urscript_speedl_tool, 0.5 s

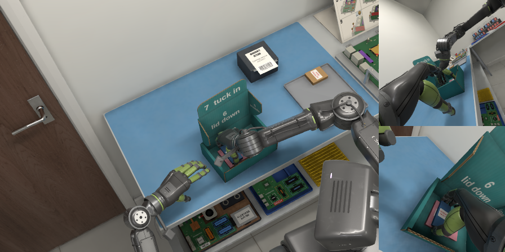R -42 1347 766, -1 100 1, -54 -1 84, 74, tips 15 3 124, 21 92 126, 5 92 125, -12 92 121, -27 88 110. L -144 1265 617, 49 74 46, -55 67 -51, 96, tips 15 12 123, 22 -106 124, 4 -106 125, -12 -107 121, -27 -101 104. Base. Camera 2231, -11 83 55, 99 13 0

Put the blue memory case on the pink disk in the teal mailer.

speedl(in_tool([0.000, 0.000, 0.000, 0.00, 0.00, 0.00]), a=5) # right
rq_move(18) # right
set_thumb([-0.001, -0.028, 0.000]) # right
set_index([0.000, 0.017, 0.000]) # right
set_middle([-0.002, 0.022, 0.000]) # right
set_ring([0.000, 0.020, 0.000]) # right
set_little([0.000, 0.015, -0.005]) # right
speedl(in_tool([0.000, 0.000, 0.000, 0.00, 0.00, 0.00]), a=5) # left
rq_move(0) # left
set_thumb([0.000, 0.000, 0.000]) # left
set_index([0.000, 0.000, 0.000]) # left
set_middle([0.000, 0.000, 0.000]) # left
set_ring([0.000, 0.000, 0.000]) # left
set_little([0.000, 0.000, 0.000]) # left
set_base([0.000, 0.000, 0.000])
